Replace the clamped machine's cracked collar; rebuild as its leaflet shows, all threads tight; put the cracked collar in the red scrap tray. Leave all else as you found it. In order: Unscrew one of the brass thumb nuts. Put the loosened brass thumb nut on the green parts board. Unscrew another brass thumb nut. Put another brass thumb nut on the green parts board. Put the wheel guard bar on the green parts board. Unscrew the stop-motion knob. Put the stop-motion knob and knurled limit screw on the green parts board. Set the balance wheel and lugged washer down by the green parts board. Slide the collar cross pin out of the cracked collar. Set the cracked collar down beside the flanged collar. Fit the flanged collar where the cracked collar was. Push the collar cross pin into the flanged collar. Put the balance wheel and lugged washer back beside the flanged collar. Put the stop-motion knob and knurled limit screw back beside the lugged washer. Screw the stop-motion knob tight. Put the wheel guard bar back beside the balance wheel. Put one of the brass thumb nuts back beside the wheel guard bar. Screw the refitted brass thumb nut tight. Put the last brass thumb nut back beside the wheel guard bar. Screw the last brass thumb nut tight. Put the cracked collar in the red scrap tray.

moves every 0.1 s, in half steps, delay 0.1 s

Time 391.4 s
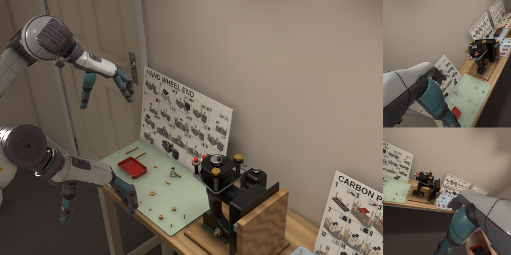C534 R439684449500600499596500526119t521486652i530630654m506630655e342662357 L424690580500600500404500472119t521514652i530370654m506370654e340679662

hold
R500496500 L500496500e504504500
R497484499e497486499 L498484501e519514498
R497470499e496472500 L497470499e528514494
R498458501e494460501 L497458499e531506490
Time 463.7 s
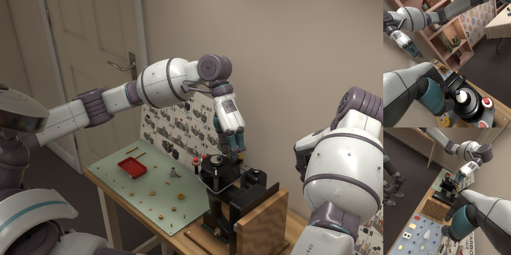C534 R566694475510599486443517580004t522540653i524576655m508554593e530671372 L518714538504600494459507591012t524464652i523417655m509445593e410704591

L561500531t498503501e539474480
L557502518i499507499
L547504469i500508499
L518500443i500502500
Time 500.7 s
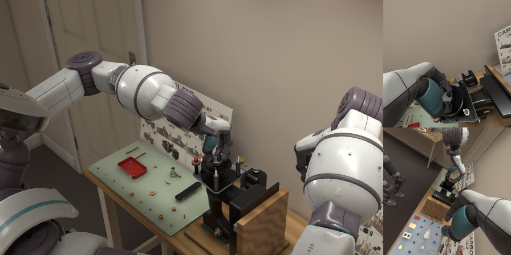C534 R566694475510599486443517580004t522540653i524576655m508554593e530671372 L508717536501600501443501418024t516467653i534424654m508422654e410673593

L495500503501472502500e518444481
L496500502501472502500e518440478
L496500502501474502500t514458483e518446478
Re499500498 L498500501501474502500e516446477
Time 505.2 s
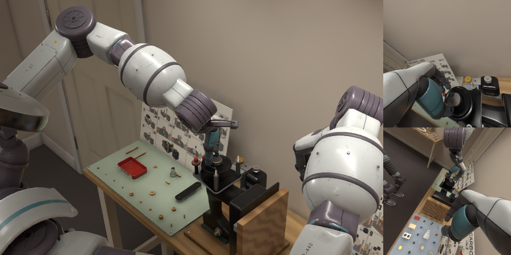C534 R566694475510598486443517580004t522540653i524576655m508554593e530671372 L505716540500600501486501401042t516475653i533413654m509412654e414634579

L551500481t508491500e536504472
L514502449t506490500e532498470
L474500453t501497500e507490488
L448498487t499501500e476490515
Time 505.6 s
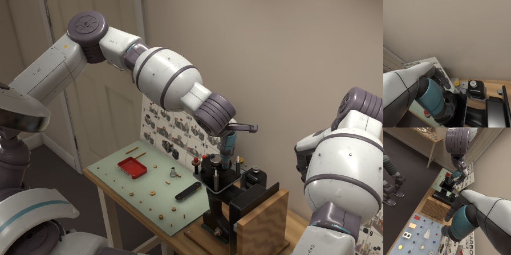C534 R567694475510599486443517580004t522540653i524576655m508554593e530671372 L515717534500600501486501401039t523471653i533412654m509412654e422635573

L431496508e456490534
L426500508m499507499e457492531
L454500528e461496529
L489502556i499507500m500501500e463504530
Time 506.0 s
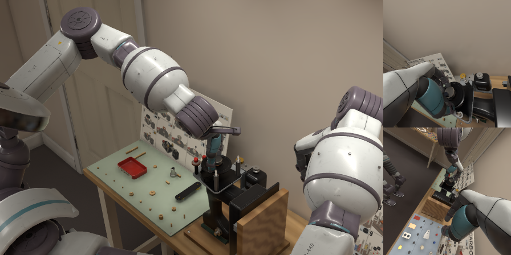C534 R566694475510599486443517580004t522540653i524576655m508554593e530671372 L504716534501600502486502401043t522472653i534406655m509411655e416633577

L525500544i500503500e490506511
L548502504i500501500m500499500e529508482
L567500487e544508471
L573500497i500499500e542510472
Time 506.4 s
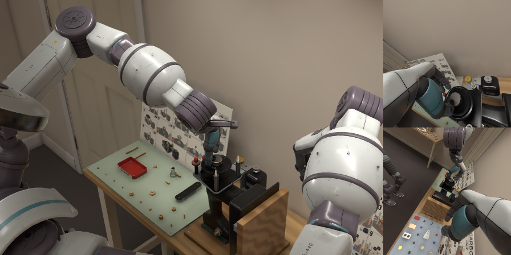C534 R566694475510598486443517580004t522540653i524576655m508554593e530671372 L505716540500600501486501401043t517475653i533413655m509412655e414634579

L551502481t507492500e537506471
L514502449t504491499e532498470
L474500453t501497500e509492487
L447498485t499500500e475488516
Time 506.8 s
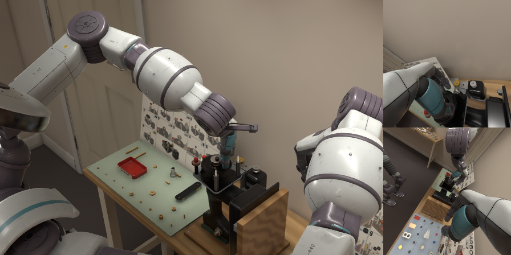C534 R567694475510599486443517580004t522540653i524576655m508554593e530671372 L515717535500600501486501401040t523472653i533412655m509412655e422635573

L433496507
L428500507t499501500m499507498
L452500529m500506499
L487500557i499507499m500501500
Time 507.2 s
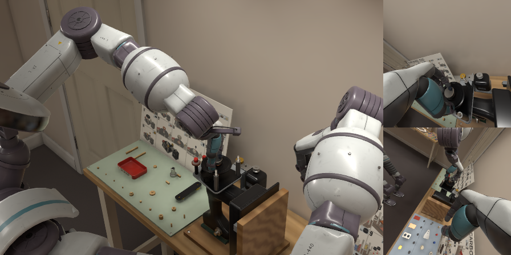C534 R566694475510599486443517580004t522540653i524576655m508554593e530671372 L504716534501600502486502401043t522472653i535406655m509411655e416633577

L525500544
L550502503i500501500e530504479
L567502487e547506467
L573500497i500499500e545508468
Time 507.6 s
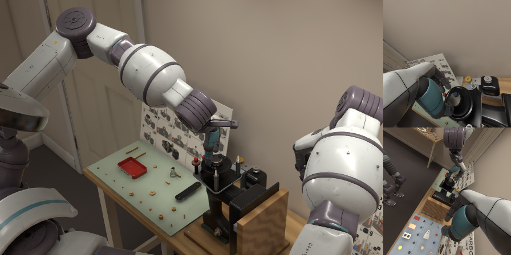C534 R566694475510598486443517580004t522540653i524576655m508554593e530671372 L505716540500600501486501401042t516475653i534413654m509412654e414635579

L551502481t508492500e537506471
L514502449t505491499e530496470
L474500453t501498500e507490488
L448496487t499500500
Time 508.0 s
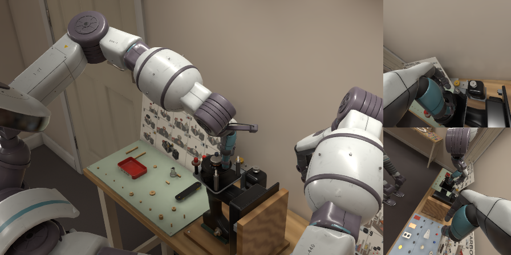C534 R567694475510599486443517580004t522540653i524576655m508554593e530671372 L515717534500600501486501401039t523472653i534412654m509412654e422635573

L431496508t498501500
L426500508m499507498
L454500528
L489500556i499507499m500501500e464502528
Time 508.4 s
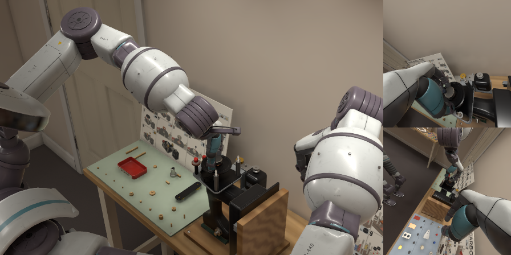C534 R566694475510599486443517580004t522540653i524576655m508554593e530671372 L503716534501600502486502401042t522472653i535406655m509411655e416634578

L525502544i500503500m500499500e491504509
L550502503i500501500e528504480
L566502485i500499500e547506467
L573500497t506498500
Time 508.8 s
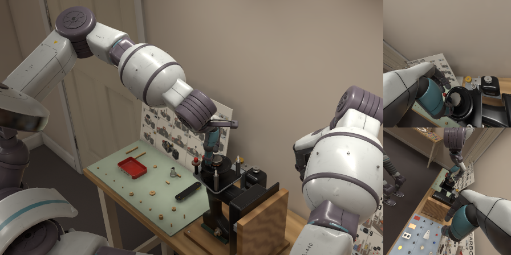C534 R566694475510598486443517580004t522540653i524576655m508554593e530671372 L505716540500600501486501401041t516474653i534413654m509412654e414634579

L551500483t509493500
L514502449t505491499
L474500453t501497500
L447498485t499500500e475488516
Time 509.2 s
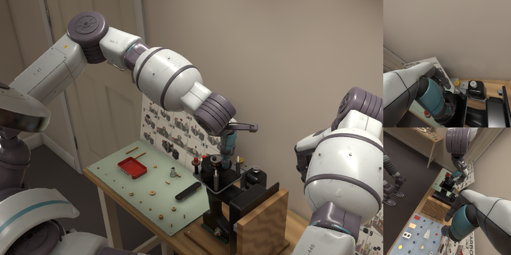C534 R567694475510599486443517580004t522540653i524576655m508554593e530671372 L515716535500600501486501401040t523472653i534412654m509412654e422636573

L432496505t498501500e460486528
L428498507m499507499e458488528
L454500528i499503500m500505499e459496530
L487502557i499507499m500501500e462504531
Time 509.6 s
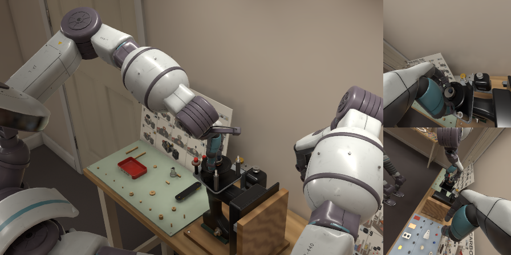C534 R566694475510599486443517580004t522540653i524576655m508554593e530671372 L504716534501600502486502401043t522472653i535406655m509411654e416633577

L525500544e492508511
L550502503i500501500e527506483
L567502487e548508466
L573500497t506498500i500499500e542510472
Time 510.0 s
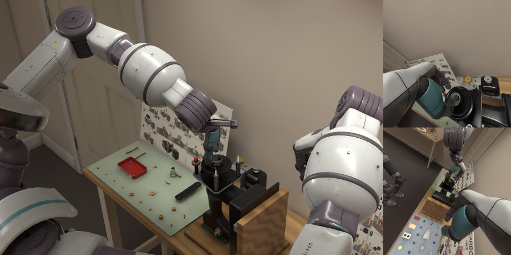C534 R566694475510598486443517580004t522540653i524576655m508554593e530671372 L505716540500600501486501401041t516474653i534412654m509412654e414634579

L551500483t508493500e537506471
L514502449t505491500e531500472
L474500453t501497500e508494489
L447498485t499500500e476490515
